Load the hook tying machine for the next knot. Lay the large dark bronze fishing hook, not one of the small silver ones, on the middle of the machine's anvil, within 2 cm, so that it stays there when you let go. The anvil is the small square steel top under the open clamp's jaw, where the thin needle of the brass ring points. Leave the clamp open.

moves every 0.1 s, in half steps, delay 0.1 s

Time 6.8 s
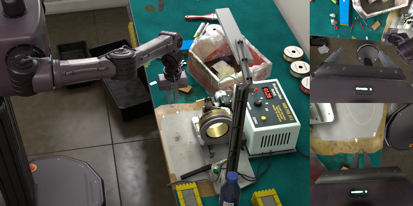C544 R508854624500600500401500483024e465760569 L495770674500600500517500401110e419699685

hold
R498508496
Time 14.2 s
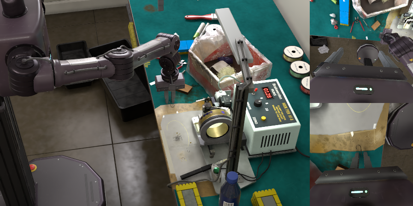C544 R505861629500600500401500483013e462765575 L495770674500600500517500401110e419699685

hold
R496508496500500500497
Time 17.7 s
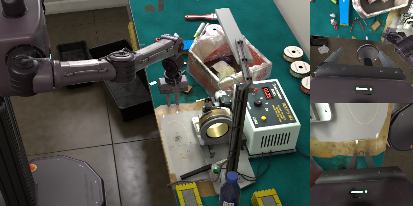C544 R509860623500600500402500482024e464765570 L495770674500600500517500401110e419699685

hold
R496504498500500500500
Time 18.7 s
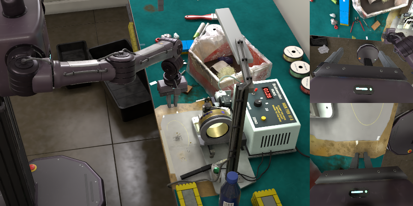C544 R507861623500600500406500467015e465764568 L495770674500600500517500401110e419699685

R480504486500454500500
R478504486500450500500
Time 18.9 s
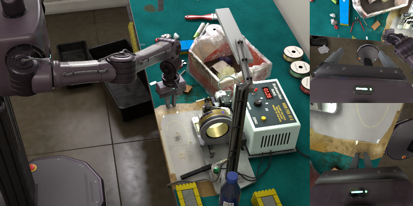C544 R505861622500600500412500452015e465762566 L495770674500600500517500401110e419699685

R478504486500448500500
R478504486500446500500
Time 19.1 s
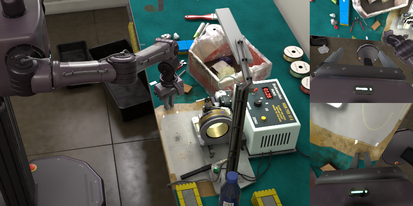C544 R503861621500600500423500436015e466761563 L495770674500600500517500401110e419699685

R478504484500444500500
R478504484500444500500e502480488
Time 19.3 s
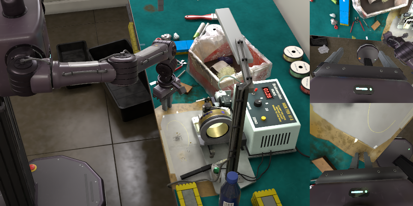C544 R501861619500600500438500422015e466759561 L495770674500600500517500401110e419699685

R478504486500446500500
R478504486500446500500
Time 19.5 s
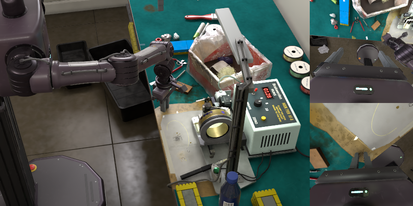C544 R499861618500600500456500410015e467756560 L495770674500600500517500401110e419699685

R478504486500448500500
R480504486500452500500
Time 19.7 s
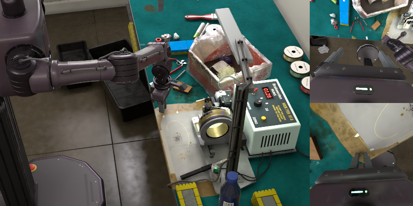C544 R497861617500600500475500403015e467754559 L495770674500600500517500401110e419699685

R482504488500454500500
R482504488500458500500
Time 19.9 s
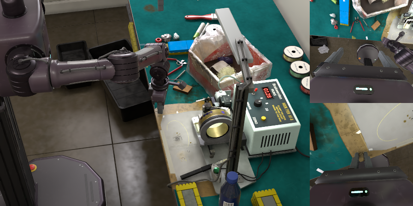C544 R495861616500600500492500400015e467753558 L495770674500600500517500401110e419699685

R484504490500464500500
R488504492500472500506
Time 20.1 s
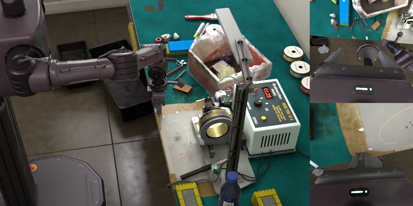C544 R494861615500600500507500400015e467751557 L495770674500600500517500401110e419699685

R492504494500484500500
hold
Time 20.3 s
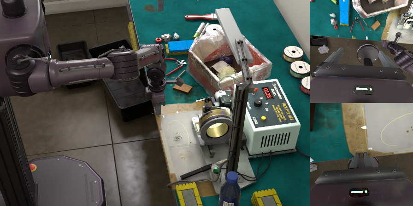C544 R493861614500600500516500401015e467751557 L495770674500600500517500401110e419699685

R498504496
hold
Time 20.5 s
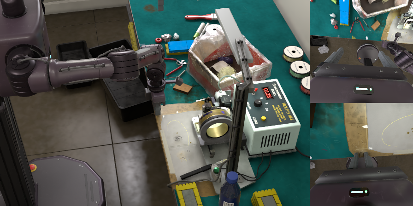C544 R493861615500600500517500402021e467751557 L495770674500600500517500401110e419699685

hold
R498502494
R498494494
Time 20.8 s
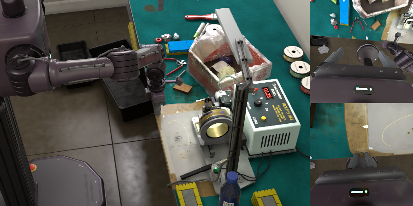C544 R493861615500600500517500402021e467751557 L495770674500600500517500401110e419699685

R494488492
R484484490
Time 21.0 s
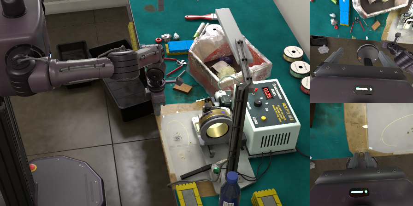C544 R493860614500600500517500401021e467750556 L495770674500600500517500401110e419699685

R476488488
R474494486
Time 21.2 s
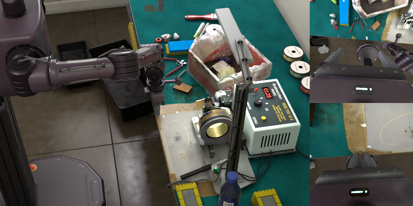C544 R491859613500600500517500402021e467749553 L495770674500600500517500401110e419699685

R480498490
R490500494
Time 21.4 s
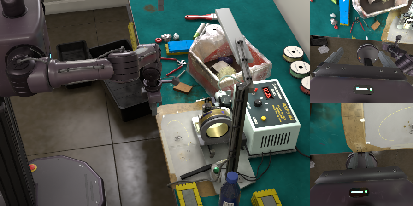C544 R488858612500600500517500402021e467749552 L495770674500600500517500401110e419699685

hold
hold
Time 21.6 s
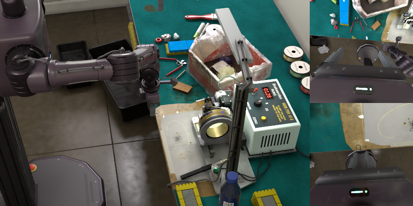C544 R488858611500600500517500401021e467749552 L495770674500600500517500401110e419699685

hold
R496506500500502500500
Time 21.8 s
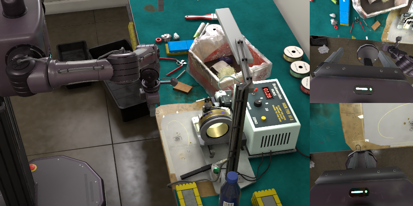C544 R488858611500600500517500402021e467749552 L495770674500600500517500401110e419699685

R494514500
R496514500500502500500
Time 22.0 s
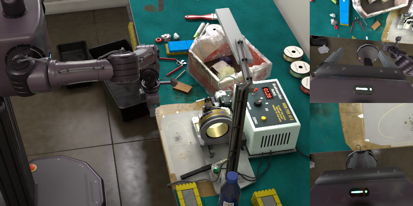C544 R487860612500600500516500401021e468750552 L495770674500600500517500401110e419699685

R498510498e500504508
R498506498
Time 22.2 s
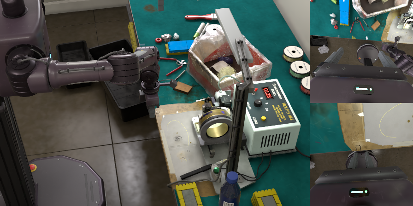C544 R487861612500600500516500401021e468750553 L495770674500600500517500401110e419699685

hold
hold
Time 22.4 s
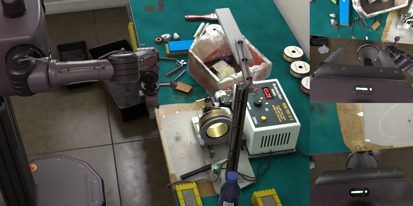C544 R487862612500600500516500401021e468750553 L495770674500600500517500401110e419699685

R500498498500500500497
hold
hold
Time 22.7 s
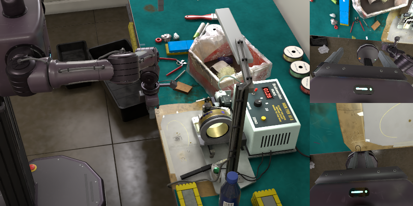C544 R487862611500600500516500401021e468750553 L495770674500600500517500401110e419699685

R498498500502500500497
R498498500502500500497
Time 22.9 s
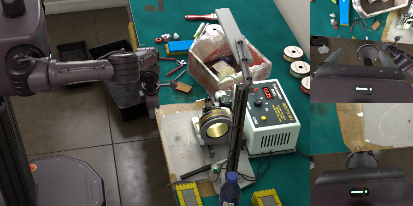C544 R487862611500600500516500401017e468750553 L495770674500600500517500401110e419699685

hold
R498498498500500500497
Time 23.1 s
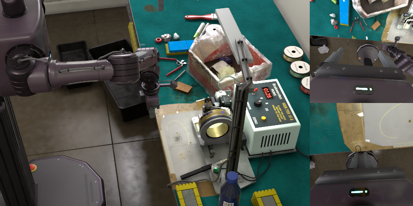C544 R487862612500600500516501401015e468750553 L495770674500600500517500401110e419699685

hold
R498500498500500500497
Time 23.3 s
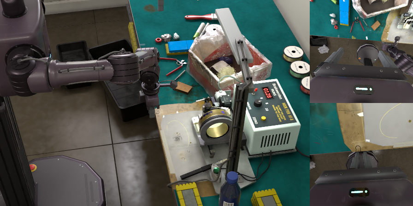C544 R487862612500600500516500401012e468750552 L495770674500600500517500401110e419699685

hold
R498498500500500498497
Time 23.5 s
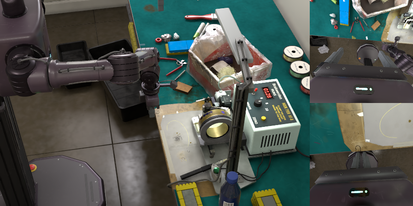C544 R487862611499600500516500401008e468750552 L495770674500600500517500401110e419699685

R498498500
R498498498500500500497
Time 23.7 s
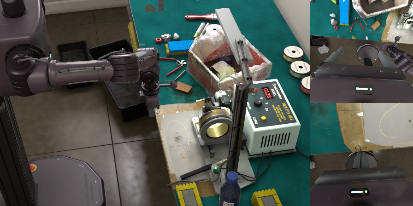C544 R487862612500600500516500401002e468750553 L495770674500600500517500401110e419699685

R498494498
R500488498
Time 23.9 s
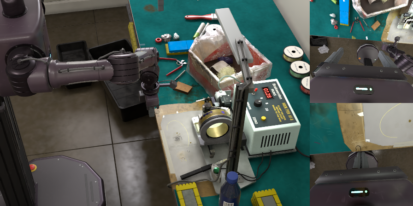C544 R487862611500600500516500401001e468750552 L495770674500600500517500401110e419699685

R500482500
R502480500
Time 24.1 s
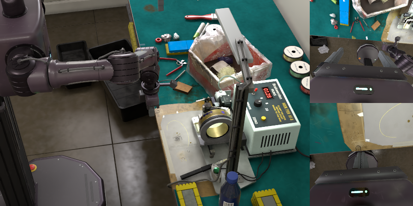C544 R487860612500600500516500401001e467749552 L495770674500600500517500401110e419699685

R512480498
R526480496
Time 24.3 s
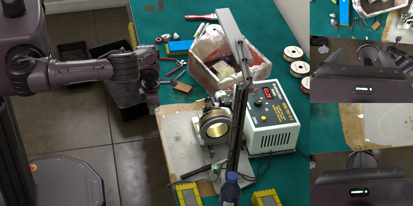C544 R488858612500600500516500401001e467748552 L495770674500600500517500401110e419699685

R540480495
R544482493
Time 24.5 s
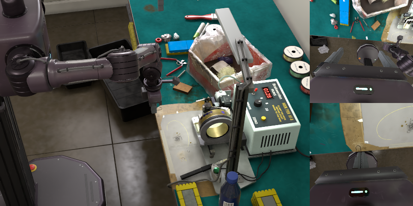C544 R492856611500600500516500401001e467747552 L495770674500600500517500401110e419699685

R528490494
hold
